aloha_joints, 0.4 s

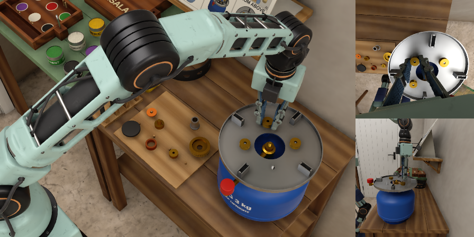R joints 27 45 17 79 -14 58 -28, 594 -162 243, 0 0 -100, 35 -94 0, 24. Torso joints 391. Camera -5 -518 1214, 38 43 -82, 73 -68 -2
[0.472, 0.783, 0.303, 1.376, -0.244, 1.021, -0.485, 0.17, 0.391]

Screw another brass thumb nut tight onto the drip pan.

[0.327, 0.762, 0.071, 1.378, -0.056, 1.003, 0.359, 0.00, 0.391]
